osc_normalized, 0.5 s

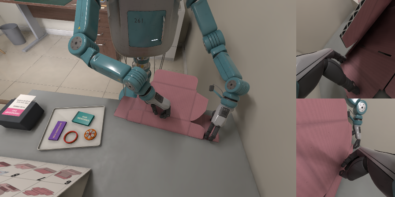R 565 -19 809, 0 0 -100, 44 90 0, 11, tips 15 34 124, 21 61 126, 4 59 125. L 656 215 755, 2 -1 -100, -78 63 -2, 94, tips 15 8 124, 21 -101 126, 4 -102 125. Base. Camera 886 -166 1333, -61 17 -77, 21 98 5

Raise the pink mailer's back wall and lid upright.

[0.041, 0.028, -0.098, 0.000, 0.000, 0.000, 0.76, 0.000, 0.000, 0.000, -0.001, -0.006, 0.003, 0.000, 0.000, 0.000, 0.000, 0.000, 0.000, 0.000, 0.000, 0.000, -0.65, 0.007, -0.005, -0.003, 0.000, 0.000, 0.000, -0.004, 0.006, 0.005, 0.000, 0.000, 0.000]
